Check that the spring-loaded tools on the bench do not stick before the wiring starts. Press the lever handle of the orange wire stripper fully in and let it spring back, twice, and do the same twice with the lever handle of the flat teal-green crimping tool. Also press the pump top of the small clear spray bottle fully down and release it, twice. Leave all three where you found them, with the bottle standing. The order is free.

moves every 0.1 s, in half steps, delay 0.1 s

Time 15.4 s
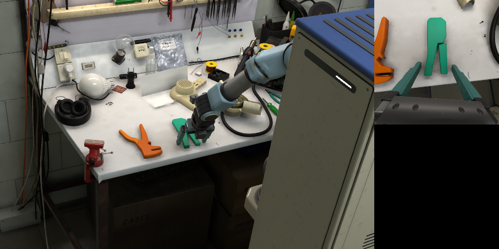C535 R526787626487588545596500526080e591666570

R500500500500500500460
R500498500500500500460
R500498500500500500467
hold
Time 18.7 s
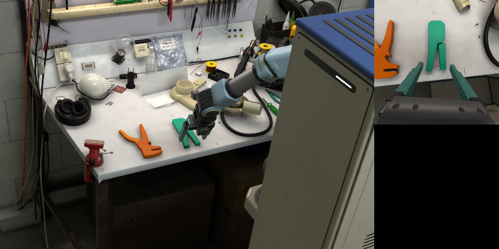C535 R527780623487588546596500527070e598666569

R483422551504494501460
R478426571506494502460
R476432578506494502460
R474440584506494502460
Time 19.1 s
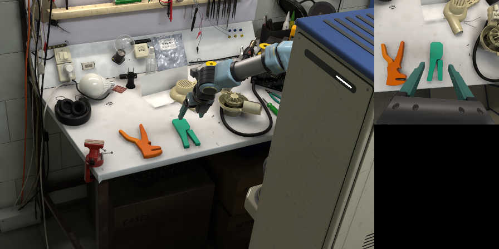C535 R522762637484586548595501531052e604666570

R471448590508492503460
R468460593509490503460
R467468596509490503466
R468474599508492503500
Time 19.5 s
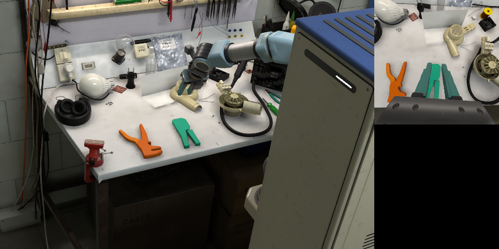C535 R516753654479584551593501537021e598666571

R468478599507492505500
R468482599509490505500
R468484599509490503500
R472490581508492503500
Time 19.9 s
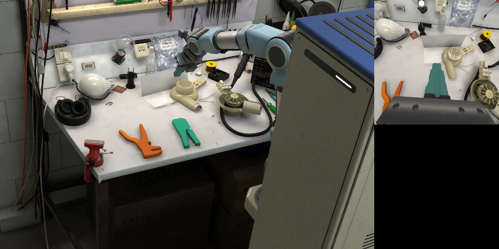C535 R508748679473580554590501544000e576668577

R479494563506494502500
R482494555506496502500
R479494556506496502500
R481494559506494502500
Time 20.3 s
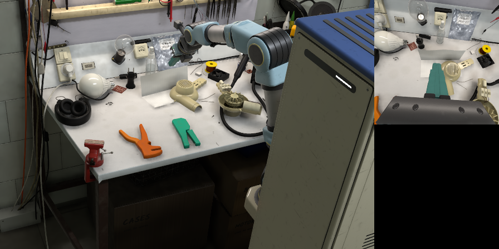C535 R503748693470577556588500547000e568671585

R484494562503494503500
R480494567503494503500
R475494580506494502500
R471496585506494502500
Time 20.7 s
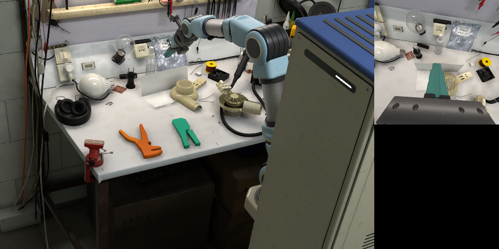C535 R498747708466575556586500551000e569675600

R474498578505496504500
R481498563503496503500
R485498546504498501500
R491498531
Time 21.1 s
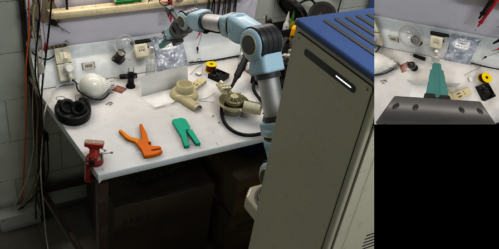C535 R494747723464574557585500553000e568682614

R493498512502498501500
hold
hold
R501498498
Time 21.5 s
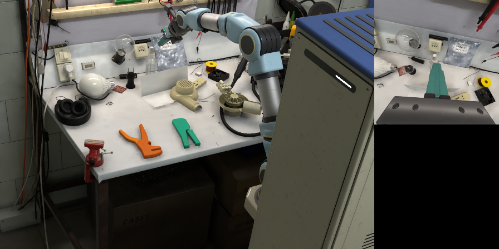C535 R493747725463573557584500554000e568683616

R497498503
R489496513e499512519
R478498524e498522535
R469498538e490536550
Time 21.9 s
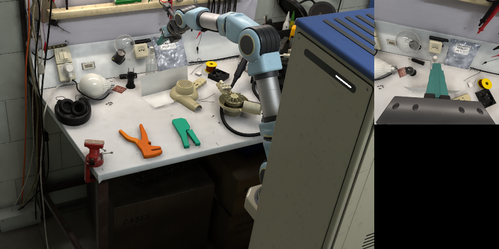C535 R491746726463573557584500554000e568684618

R465506543e485544554
R473518533e488538545
R484526520e496524528
R493524508e502512518
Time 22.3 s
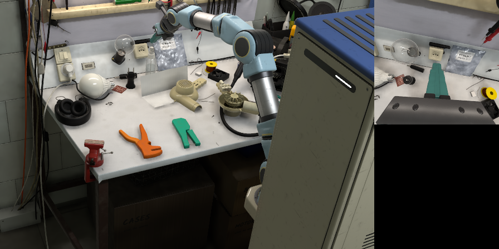C535 R485749734463573557584500554000e566692628

R499518502e505506508
R503518499
R501522498
R501520498
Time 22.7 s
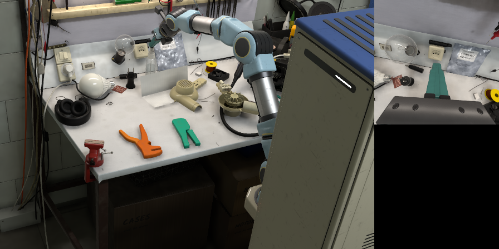C535 R484754735463573558584500554000e566694631

R501528496
R501534496
R501534498
hold
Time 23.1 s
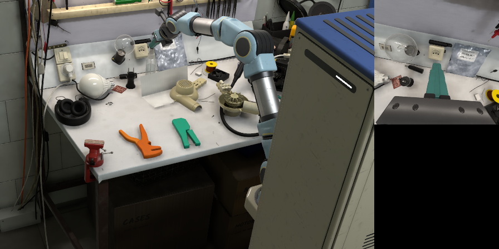C535 R484755735462571559584500554000e566693630

R501532498
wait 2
R501536498
R503540499
hold
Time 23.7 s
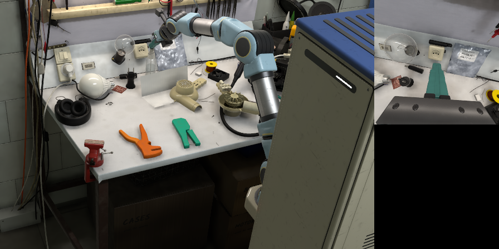C535 R484755735462571560584500554000e566693630

hold
R501538498
R501540498
R501544498
hold
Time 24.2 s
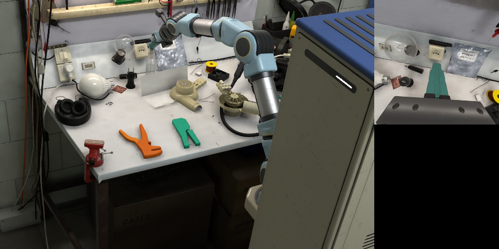C535 R484755735462570560584500554000e566693630

R503544497
hold
hold
R502544501
R502536501
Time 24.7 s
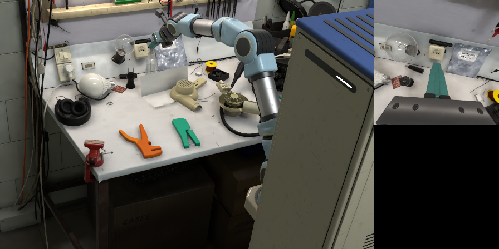C535 R484755734461570560584500554000e566693629

R501518503
R501504504
R501494504
R499490502
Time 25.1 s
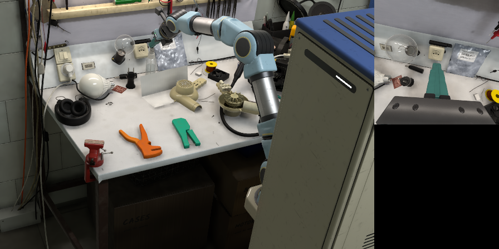C535 R484754735463572558584500554000e566693630

hold
R500496500
hold
hold
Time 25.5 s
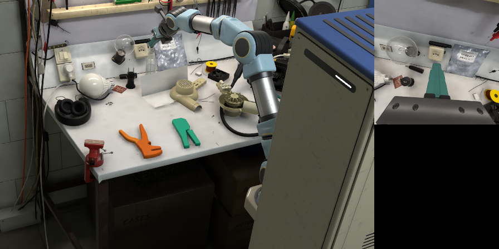C535 R484753735463573557584500554000e566694631

R501514498
R501530496
R503536497
R503550497
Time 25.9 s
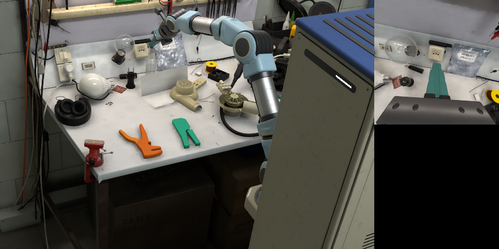C535 R484754735463572559584500554000e566694631

R501548496
hold
R503544499
hold
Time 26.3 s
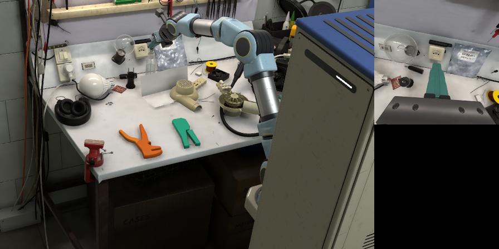C535 R484755735461570560584500554000e566693630

R503542499
R503530499
R503512499491502495540
R503484497493502495540
R509456486495500496540
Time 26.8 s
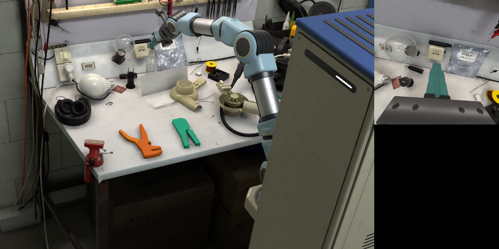C535 R484754735462571559584500554000e566693630

R524432462496500499540
R540432436498500499540
R542450430500500500540
R540464436500500500540
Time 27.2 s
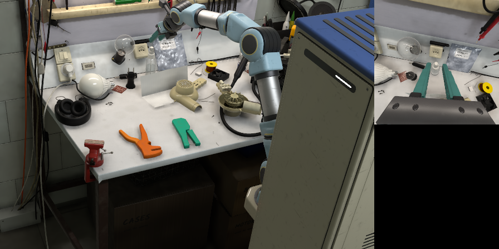C535 R489743727463573558584500554034e571686622

R534476448498500499537
R524484462
R514492480
hold
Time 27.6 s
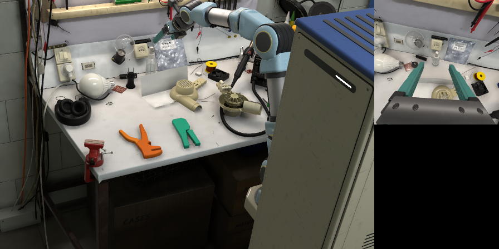C535 R496737716463573558584500554070e578678611

hold
hold
hold
hold
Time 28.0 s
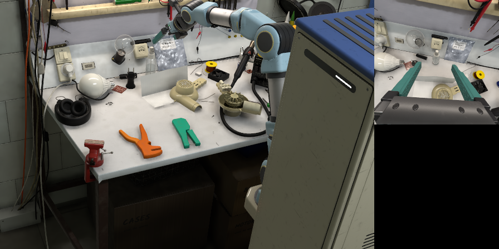C535 R497737715464573557584500554080e578677610

hold
hold
hold
hold
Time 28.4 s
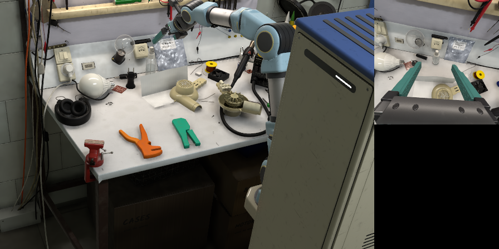C535 R497737715464573557584500554080e578677611

hold
hold
hold
hold
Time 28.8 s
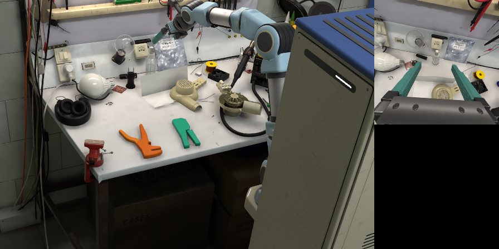C535 R497737715464573557584500554080e578677611

done
